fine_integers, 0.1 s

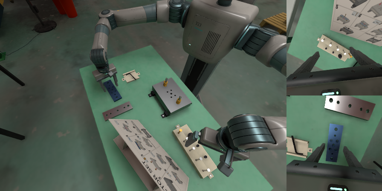R 620 -320 48, 0 0 -100, 96 -26 0, 78. L 616 310 182, 0 0 -100, 32 -95 0, 128. Base. Camera 843 190 741, -39 -37 -84, -67 74 -1
61955,-31991,4844,-24975,-19052,-57,7764,61640,31028,18223,30970,5052,-7,12800,0,0,0

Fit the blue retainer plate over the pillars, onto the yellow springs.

61921,-31967,4344,-24970,-19054,-58,7764,61637,31024,18224,30973,5053,-7,12800,5,19,1
